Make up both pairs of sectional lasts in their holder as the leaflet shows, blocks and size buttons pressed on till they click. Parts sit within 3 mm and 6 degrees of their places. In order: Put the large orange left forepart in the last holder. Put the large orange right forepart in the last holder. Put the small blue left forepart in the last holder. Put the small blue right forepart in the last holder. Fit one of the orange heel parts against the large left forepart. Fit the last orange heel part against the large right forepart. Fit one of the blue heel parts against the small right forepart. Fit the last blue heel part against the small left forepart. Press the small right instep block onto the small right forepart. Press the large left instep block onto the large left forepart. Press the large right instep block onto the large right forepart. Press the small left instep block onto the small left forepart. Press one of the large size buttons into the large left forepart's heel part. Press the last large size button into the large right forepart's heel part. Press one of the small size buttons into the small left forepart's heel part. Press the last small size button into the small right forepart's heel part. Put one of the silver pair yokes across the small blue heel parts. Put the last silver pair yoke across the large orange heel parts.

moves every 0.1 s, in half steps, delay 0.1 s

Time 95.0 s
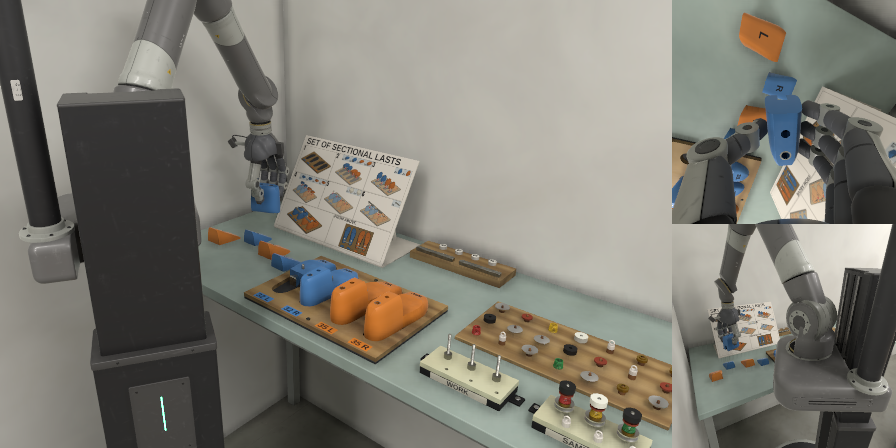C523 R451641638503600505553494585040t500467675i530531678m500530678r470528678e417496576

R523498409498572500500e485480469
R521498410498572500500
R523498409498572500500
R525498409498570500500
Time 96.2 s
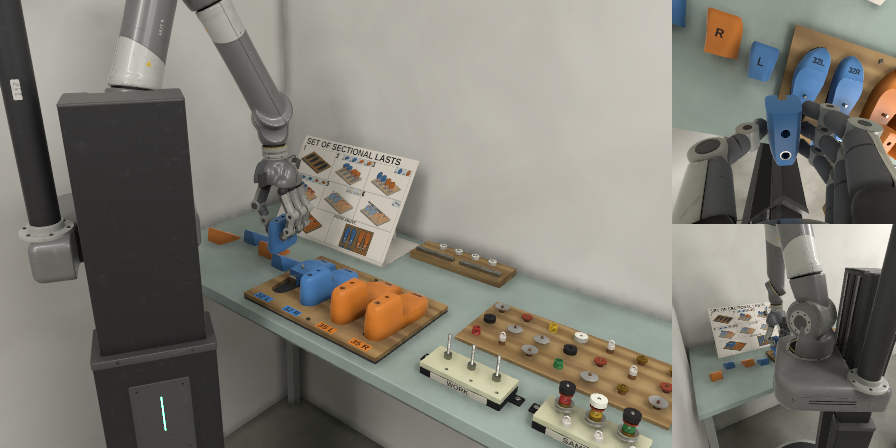C523 R467643576504600496579494438040t500467675i530531678m500530678r470528678e416490561

R512538459498518500500
R505532483
R501520496
hold
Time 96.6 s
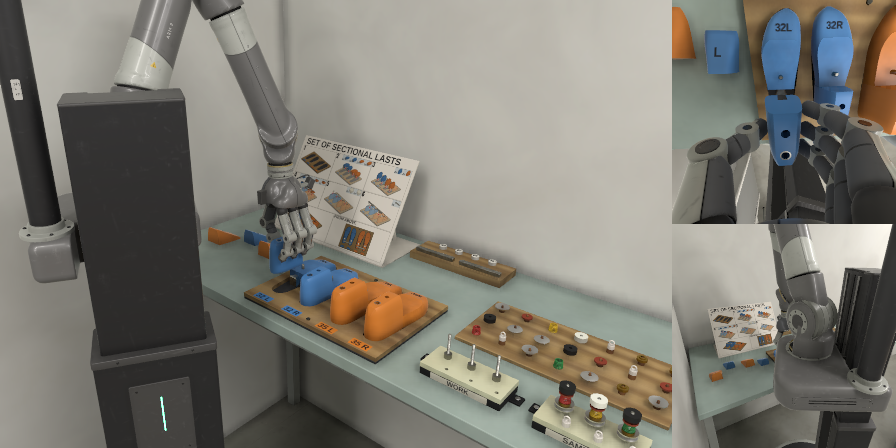C523 R469650568503600495569494428040t500467675i530531678m500530678r470528678e423493566

R500500500
hold
hold
hold
R498516500501498496500
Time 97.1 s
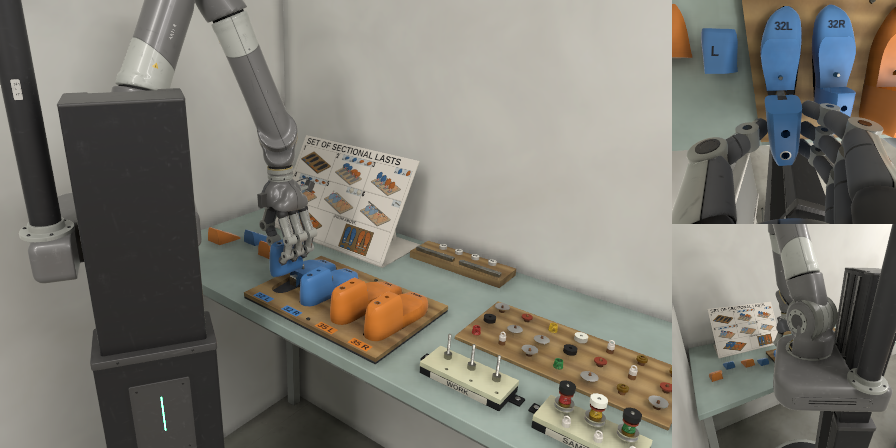C523 R469651568504600495569494428040t500467675i530531678m500530678r470528678e423493566

R498534500t500512497i500491497m500492497
R500534502500500498500
R501526504
R504520503500498500500
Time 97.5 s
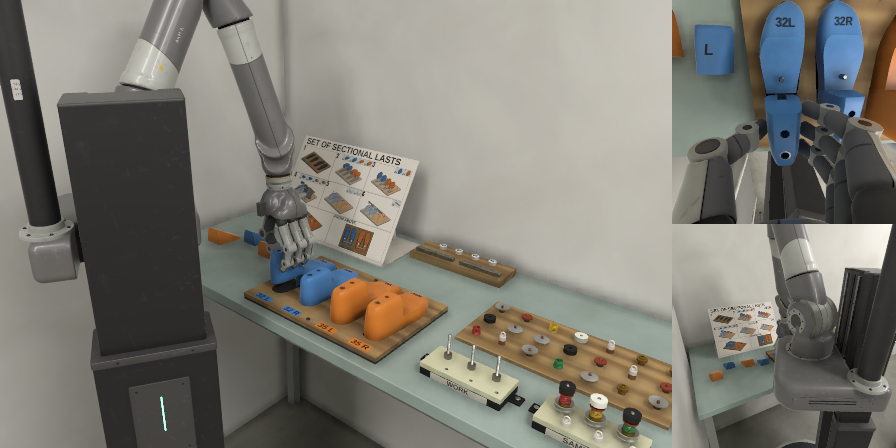C523 R469657569506600495570492429039t500467675i530530678m500530678r470527678e430497569

R506516503500496500500
R506516501
R502516500t500510498i500494499m500495499r500497499
R500516500t500503500i500498500m500498500r500499500
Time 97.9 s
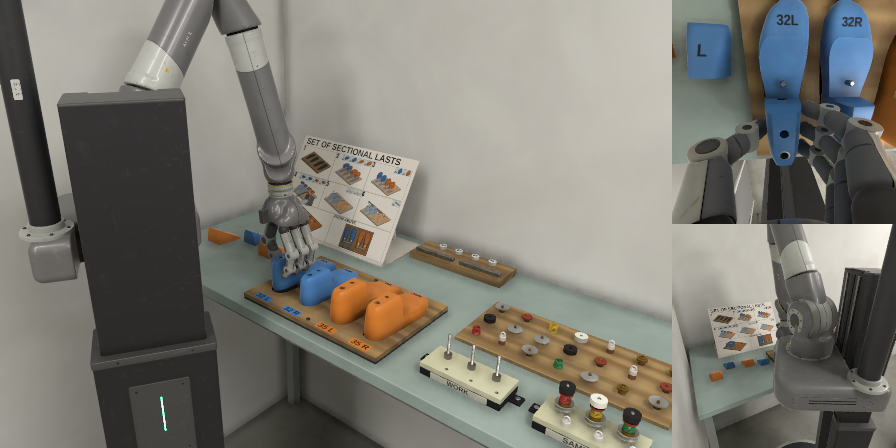C523 R470662569506600495571492430040t500467676i530530678m500530677r470527678e435499571

R500516500t500501500i500499500m500499500r500499500
Rt500501500i500499500m500499500r500499500
R498502500r500499500
hold
